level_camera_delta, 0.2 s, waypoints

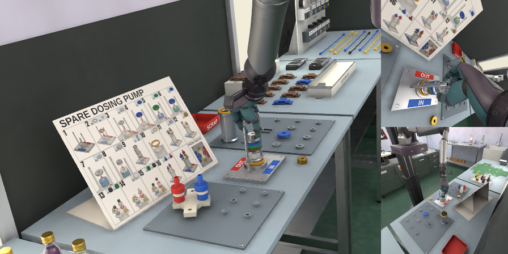R 107 451 1215, 25 95 18, -58 0 81, 21, tips 15 22 124, 15 72 126, 6 43 75, -10 40 66, -22 39 59. Base. Camera 1369, -4 32 95, 99 13 0

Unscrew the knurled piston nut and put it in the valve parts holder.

R500504501500500500501t500500500i500500500m500500500r500500499l500500500 B499500500
